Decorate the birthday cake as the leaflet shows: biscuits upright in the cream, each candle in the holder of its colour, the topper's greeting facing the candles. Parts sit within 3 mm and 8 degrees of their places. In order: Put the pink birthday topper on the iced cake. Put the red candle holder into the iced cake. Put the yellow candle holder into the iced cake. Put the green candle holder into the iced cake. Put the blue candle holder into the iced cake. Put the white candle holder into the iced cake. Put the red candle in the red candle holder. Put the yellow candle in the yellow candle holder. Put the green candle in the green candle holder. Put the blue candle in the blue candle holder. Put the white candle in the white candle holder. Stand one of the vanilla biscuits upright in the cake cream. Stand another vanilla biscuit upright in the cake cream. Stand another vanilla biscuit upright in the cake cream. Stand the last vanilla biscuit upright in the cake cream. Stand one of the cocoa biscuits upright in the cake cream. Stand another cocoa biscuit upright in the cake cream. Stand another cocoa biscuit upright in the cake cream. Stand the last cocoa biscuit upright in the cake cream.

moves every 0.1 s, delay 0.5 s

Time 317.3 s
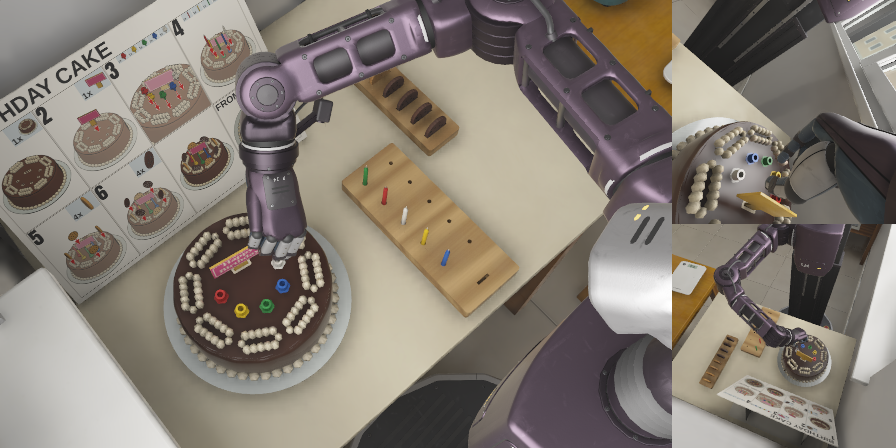C566 R482704334473595486537497407009t513524604i512555606m505536562r492533555l482533550e545650376

Rt500471498i500527497
Rt501479497i501518496
Rt500489497
hold
hold
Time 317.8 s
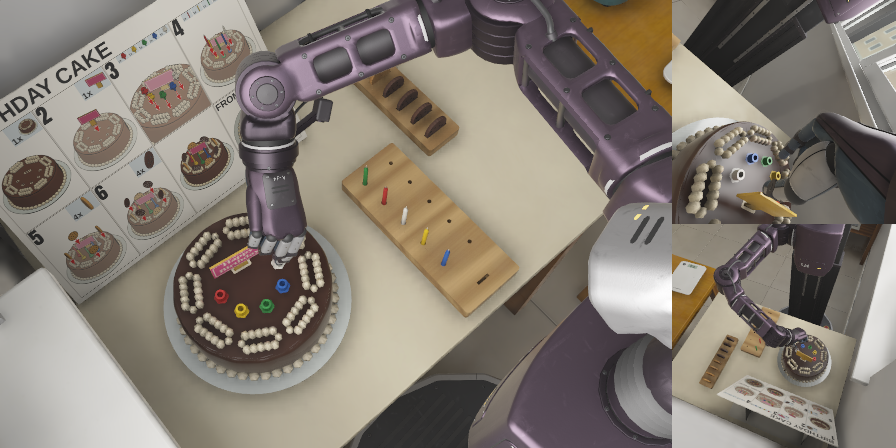C566 R482704334473595486537497407030t512511606i512571608m505537562r492533555l482533550e545650376

Rt500499500
hold
R500499499t500505501i500495501
R502494500t501511499i500489495
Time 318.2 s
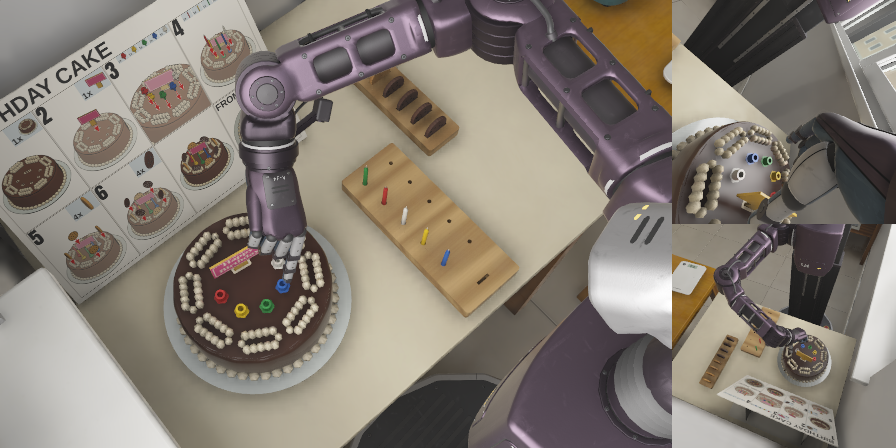C566 R482704334473595486537497407059t513490603i513587605m505537562r492533555l482533550e545650376

R505489503500502499500t500512495i500488491
R513490510501506498500t500513489i500491488
R520496517501511496500t499511488i500492490
R526504522501515495500t501511492i501490495e533495513
